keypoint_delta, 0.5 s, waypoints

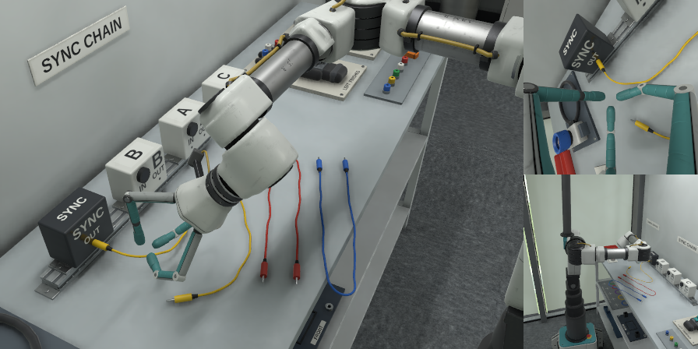R -195 649 580, -68 73 5, 72 68 -13, 21, tips 0 -17 168, 15 9 168, -15 9 167. Base. Camera 714, 0 64 77, 100 0 0

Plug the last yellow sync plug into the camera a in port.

R558522484527528448534518472i500500500m500500500 B500500500
